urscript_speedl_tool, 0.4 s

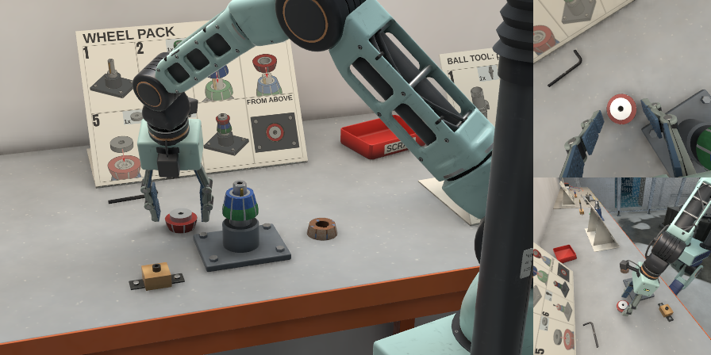R -153 693 1344, 2 94 35, 100 0 -4, 72. Camera 734, 0 43 90, 100 1 0

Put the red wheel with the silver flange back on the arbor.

speedl(in_tool([-0.002, 0.000, 0.035, 0.00, 0.00, 0.00]), a=5)
rq_move(121)
